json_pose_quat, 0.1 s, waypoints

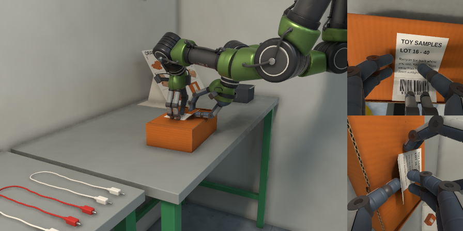R 502 -6 104, 79 -3 -61, 61 -3 79, 8, tips 0 -14 145, 12 11 146, -12 11 147. L 555 14 93, 2 -4 -100, -4 -100 4, 37, tips 0 28 146, 12 -26 146, -12 -27 146. Base. Camera 153 983 387, 38 -88 -28, -92 -40 -1
{"right": {"position": [0.502, -0.006, 0.104], "rotation": [0.318, 0.648, 0.621, 0.305], "gripper": 0.008, "thumb": [0.000, -0.014, 0.145], "index": [0.012, 0.011, 0.146], "middle": [-0.012, 0.011, 0.147]}, "left": {"position": [0.555, 0.014, 0.093], "rotation": [0.019, 1.000, -0.018, 0.008], "gripper": 0.037, "thumb": [0.000, 0.028, 0.146], "index": [0.012, -0.026, 0.146], "middle": [-0.012, -0.027, 0.146]}, "base": [0.000, 0.000, 0.000]}

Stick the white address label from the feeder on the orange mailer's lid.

{"right": {"position": [0.502, -0.006, 0.105], "gripper": 0.024, "thumb": [0.000, -0.025, 0.146], "index": [0.012, 0.016, 0.146], "middle": [-0.012, 0.017, 0.147]}, "left": {"position": [0.554, 0.015, 0.086], "rotation": [0.019, 1.000, -0.018, 0.007], "gripper": 0.038, "index": [0.012, -0.027, 0.146]}}
